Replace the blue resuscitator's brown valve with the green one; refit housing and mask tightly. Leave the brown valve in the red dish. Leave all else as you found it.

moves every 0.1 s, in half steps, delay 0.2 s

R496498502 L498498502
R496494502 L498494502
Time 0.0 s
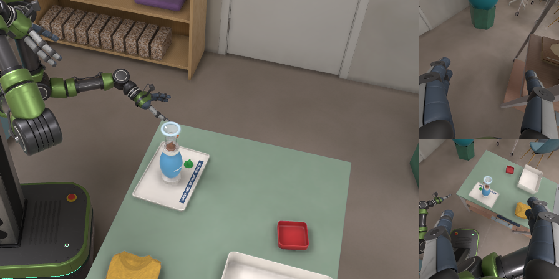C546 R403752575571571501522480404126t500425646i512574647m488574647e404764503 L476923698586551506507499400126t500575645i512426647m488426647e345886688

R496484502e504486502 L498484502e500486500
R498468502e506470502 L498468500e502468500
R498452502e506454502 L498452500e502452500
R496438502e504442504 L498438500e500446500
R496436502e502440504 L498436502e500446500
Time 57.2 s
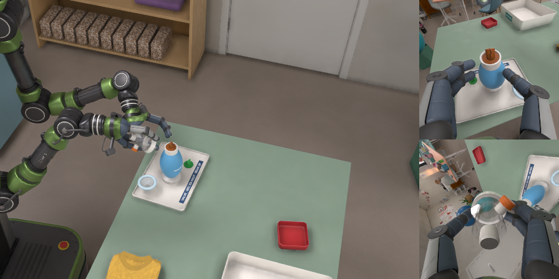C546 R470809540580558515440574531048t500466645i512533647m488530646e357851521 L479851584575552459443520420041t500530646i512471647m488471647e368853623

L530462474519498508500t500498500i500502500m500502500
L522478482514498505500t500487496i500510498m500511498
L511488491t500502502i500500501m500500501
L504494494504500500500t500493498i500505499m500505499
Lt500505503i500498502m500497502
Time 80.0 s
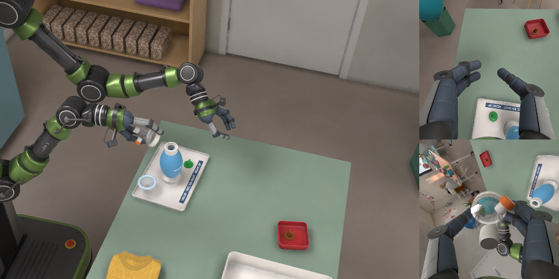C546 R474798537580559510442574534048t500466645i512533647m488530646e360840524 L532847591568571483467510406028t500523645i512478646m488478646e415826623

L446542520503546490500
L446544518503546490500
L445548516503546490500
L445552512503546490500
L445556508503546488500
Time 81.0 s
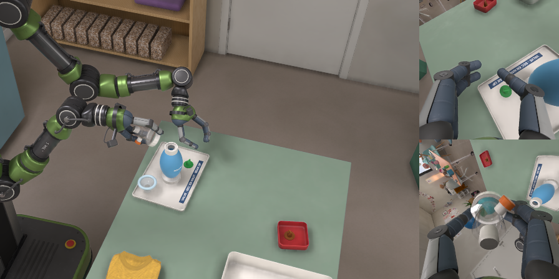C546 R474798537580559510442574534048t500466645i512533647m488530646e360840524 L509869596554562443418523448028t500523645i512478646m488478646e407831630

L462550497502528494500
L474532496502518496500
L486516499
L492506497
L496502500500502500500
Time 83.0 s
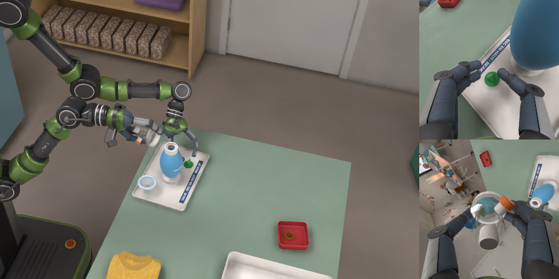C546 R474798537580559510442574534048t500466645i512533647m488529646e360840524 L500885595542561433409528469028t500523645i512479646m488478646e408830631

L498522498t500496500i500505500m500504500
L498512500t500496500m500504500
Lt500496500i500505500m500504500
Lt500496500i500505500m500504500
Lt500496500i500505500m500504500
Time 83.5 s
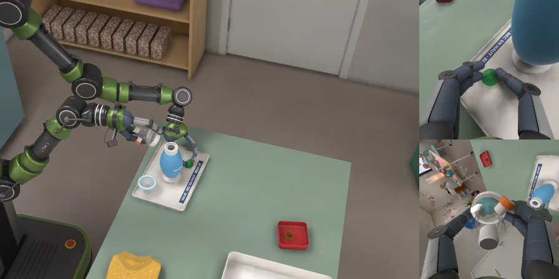C546 R474798537580559510442574534048t500466645i512533647m488529646e360840524 L500890595542561433409528469015t500517645i512485646m488484646e409830631

Lt500501500i500505500m500499500
Li500505500m500499500
Li500505500
Li500505500
Lt500498499i500501499m500502499
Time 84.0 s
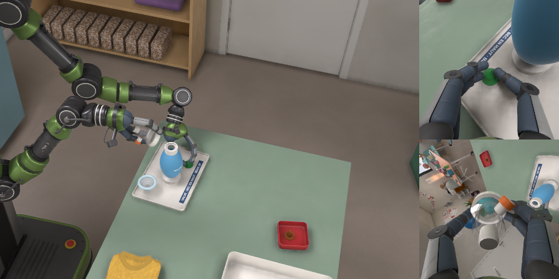C546 R474798537580559510442574534048t500466645i512533647m488529646e360840524 L500890595542562433409528468012t500517645i512492647m488484647e409830631

Lt500494498i500502498m500505498
Lt500496500i500502500m500505500
Lt500501500i500500501m500500501
Lt500499500i500501500m500503499
Lt500495497i500504498m500505497
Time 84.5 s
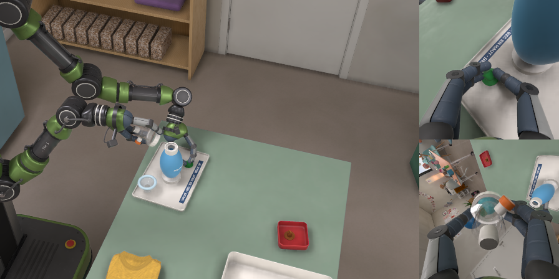C546 R474798537580559510442574534048t500466645i512533647m488529646e360840524 L500890595542562433409528468008t500515645i512495646m488485647e409830631

L498494498t500493497m500506497
L498484500502498498500t500493497i500505498m500506498
L498470502t500494498i500503499
L498452506502494496500t500495499m500507498
L499430508500490494500
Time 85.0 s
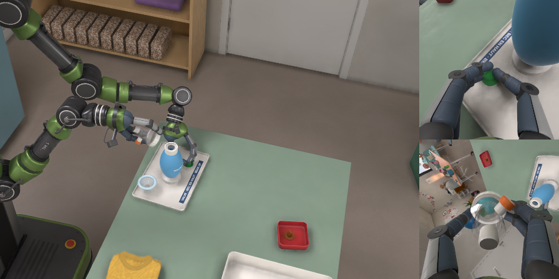C546 R474798537580559510442574534048t500466645i512533647m488529646e360840524 L501888595543562434410529468004t500513644i512499644m488485646e408830630

L499412512501484492500
L497398512503482490500
L492388505503478490500
L484386497501476492500
L475390484498474494500t500495498m500508497
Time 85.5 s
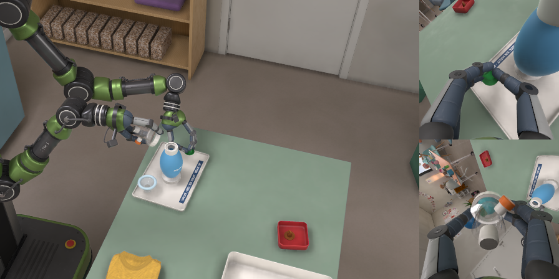C546 R474798537580559510442574534048t500466645i512533647m488529646e360840524 L501870597553560440415534459004t500513644i512499644m488485646e400834630

L466394471496472496500
L458406454496472500500
L447424441496470504500
L443448431495472508500
L446470429495474510500
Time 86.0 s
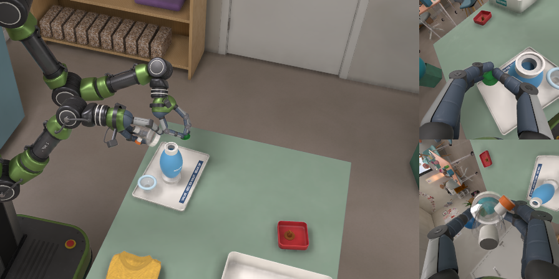C546 R474798537580559510442574534048t500466645i512533647m488529646e360840524 L494849591565559452426535442004t500513644i512499644m488485646e389839627

L455486440495480508500
L467498457496486506500
L478502474
L489502487498496502500
hold
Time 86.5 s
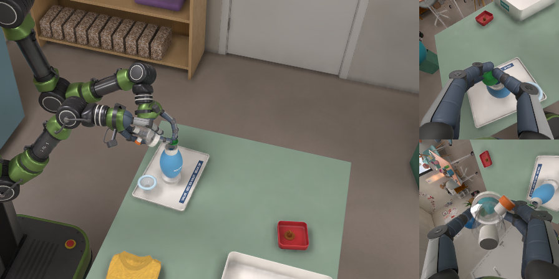C546 R474798537580559510442574534048t500466645i512533647m488529646e360840524 L486846579568561460434529431004t500513644i512499644m488485646e381841624

hold
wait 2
L498502500
L496504500
L496510498502500502500
L496514498
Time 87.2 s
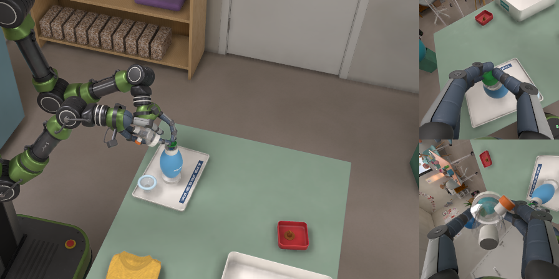C546 R474798537580559510442574534048t500466645i512533647m488529646e360840524 L486846579568561460434529431004t500513644i512499644m488485646e380841624

L496516498
L496516500
L496514500
L498510500502500500500t500497499m500507498
Lt500499500i500501500m500502500
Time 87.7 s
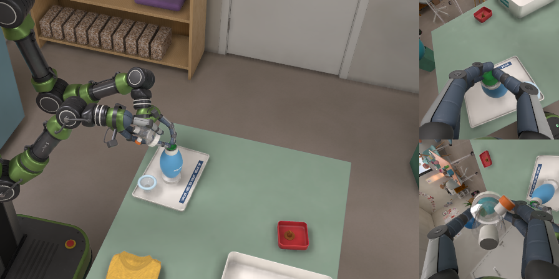C546 R474798537580559510442574534048t500466645i512533647m488529646e360840524 L485850579568562461434528431004t500513644i512499644m488485646e379841624

Lt500501500i500499500m500499500
L498498500t500502500i500497500m500498500
L498494500t500503500i500496500m500497500
L498492500t500504500i500495500m500496500
L498490500t500506501i500486502m500495500
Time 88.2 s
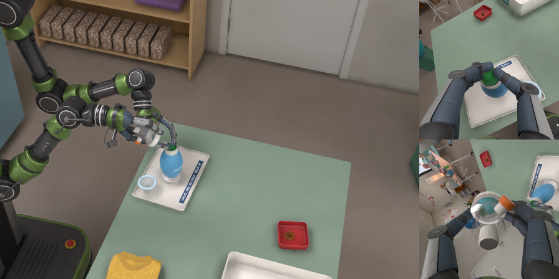C546 R474798537580559510442574534048t500466645i512533647m488529646e360840524 L485850579567563461433529431008t500516645i512497644m488483647e379841624

L496490500t500503501i500486502m500498500
Li500488502m500501500
L498494500i500493501m500501500
L498496500t500501500m500501500
hold
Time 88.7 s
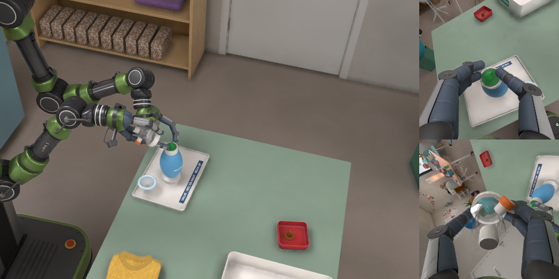C546 R474798537580559510442574534048t500466645i512533647m488529646e360840524 L485849579567563461433529431021t500520646i512483647m488480647e380841624

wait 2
L498496500t500504500i500495500m500496500
R498500500 L496492500t500508500i500491500m500492500
R500504506500500504500 L492488505496502498500m500492500
R505510512499498508500 L485488511492502497500t500503500i500497500m500497500
R512520529497498516500 L474498520484502495500t500508500i500492500m500492500
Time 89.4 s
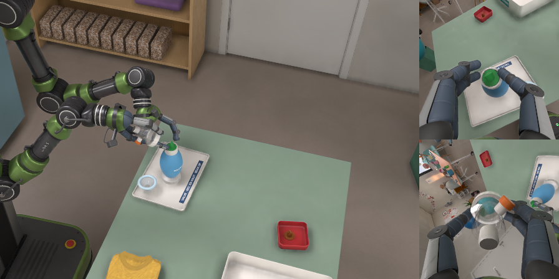C546 R474799537580559510441574534048t500466645i512533647m488529646e360840524 L485848579567563461433529431035t500527646i512474647m488475647e380841624

R518532544496496524500 L465510529478502494500t500515500i500484500m500484500
R525546560495496534500 L457530539471502492500t500523500i500476500m500476500
R528558573495494542500 L454546542467502489500t500525500i500475500m500475500
R530564579492494546500 L459564541465502489500
R527568581492494546500 L463574535465502489500
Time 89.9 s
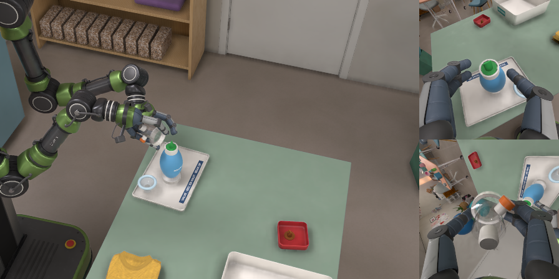C546 R478807547568573510428562530048t500466645i512533647m488529646e368837528 L478851585569552450433521428078t500548646i512453647m488453647e368843627

R524570578492496546500 L472580526463500489500
R522572578492496546500 L478582518463500489500
R520574576492496546500 L487578511467498491500
R518576574492496546500 L493568507471498492500
R517580568492496546500 L498550502478498494500
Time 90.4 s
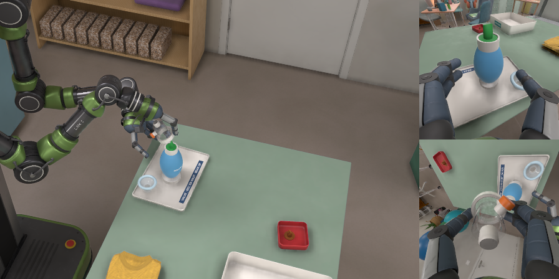C546 R483823564539592507410537524048t500466645i512533647m488529646e381830538 L473867590572531439434506425097t500558646i512444647m488444647e358843626

R515580563492496546500 L498534500484500497500
R514576555495498542500 L498516498492500497500
R510566545495498536500
R506550531496500526500
R503532518497500518500
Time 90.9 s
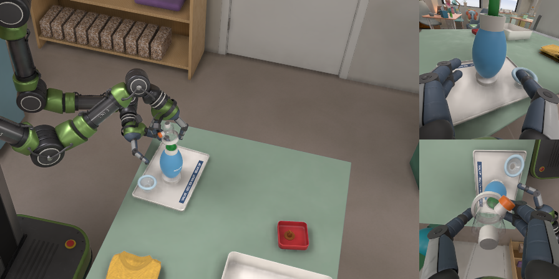C546 R486840577508600501402508521048t500466645i512533647m488529646e392820546 L473874590574522436435500424097t500558646i512444647m488444647e359843627

R499516508
R500506502
L498498498
hold
hold
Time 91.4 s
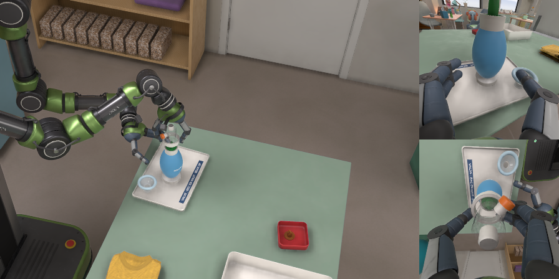C546 R486845579500600500402500521048t500466645i512533647m488529646e395817547 L473874590574522436435500424097t500558646i512444647m488444647e359843627

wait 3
R496498498
hold
hold
L502500494
R498500502 L511500487
R498506504502498500500 L524504476
R498514506502496502500 L535506467t500496500i500503500m500503500
R496522506502492502500 L541508459500500502500i500504500m500504500
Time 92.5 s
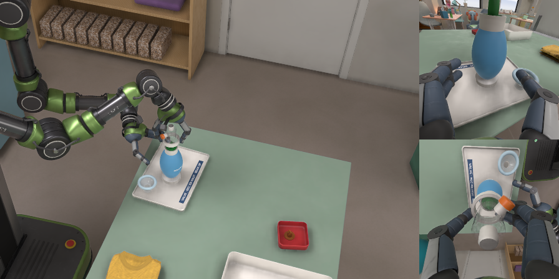C546 R486845580500600500402500521048t500466645i512533647m488529646e395817547 L475875588574522436435500424097t500558646i512444647m488444647e361843627

R496528504500486500500 L541506459t500496500
R496530502500480500500 L533506467t500496500i500504500m500504500
R496528500500472500500 L524502476t500496500i500504500m500504500
R496522498502466500500 L513500485t500496500i500504500m500504500
R494516498502462498500 Lt500496500i500504500m500504500
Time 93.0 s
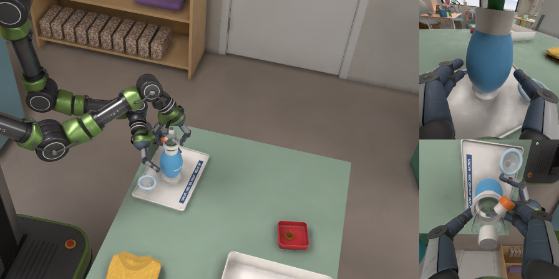C546 R486851581499600500400499510048t500466645i512533647m488529646e394819546 L483877581574523436435499424086t500552646i512449647m488449647e369843627

R494512498500464498500 Lt500495500i500504500m500504500
R494510500500468498500 Li500504500m500504500
R496504500500476500500 Lt500495500i500504500m500505500
R498502500 Lt500495500i500499500m500505500
R498500500500492500500 Lt500501500i500499500
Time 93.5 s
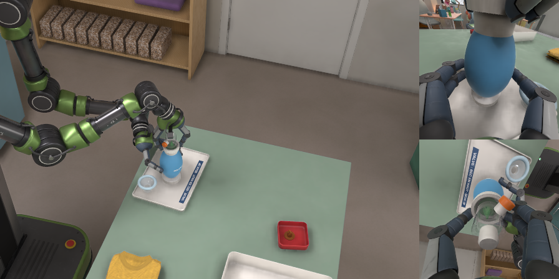C546 R485854581500600500401500485048t500466645i512533647m488529646e392821544 L484877581574523436435499424076t500547646i512453647m488454647e370843627

Lt500487499i500510500m500509500
Lt500473495i500522498m500520498
Lt500462490i500530495m500529495
L498500498498500502500
R496498498 Lt500463489i500532494m500532493
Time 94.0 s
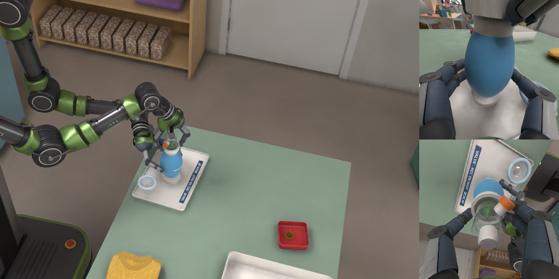C546 R485854581500600500402500482048t500466645i512533647m488529646e392821544 L484877580574523436435500424069t500542645i512455647m488457647e370843627

Lt500465490
R496498498
L496500500t500468491
hold
hold
R498498498500518500500
